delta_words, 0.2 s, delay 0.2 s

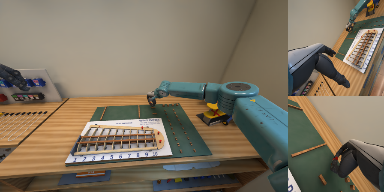R 49 422 569, -4 100 9, -41 -10 91, 0, tips 18 35 106, 19 55 108, 7 44 63. L -368 122 194, 0 100 0, -37 0 -93, 96, tips 15 12 123, 21 -106 124, 4 -106 125. Base. Head -19 32. Camera 490, 0 52 85, 100 0 0

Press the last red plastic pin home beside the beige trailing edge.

R left 101 up 6 near 53 tipnear 1 open 1t500504498i501496498m500500500 L right 0 B500500500 E500500
